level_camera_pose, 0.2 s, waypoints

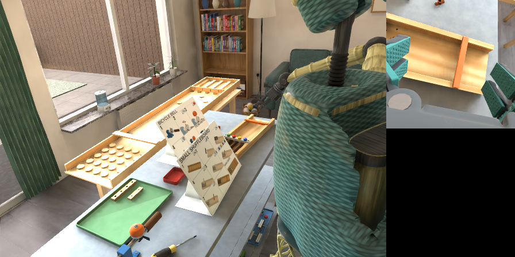R 383 724 1742, -51 77 38, 60 0 80, 112. Base. Camera 928, -4 44 90, 100 8 0
R596681685449577538560500580112 B500500500

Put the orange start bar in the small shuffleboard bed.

done
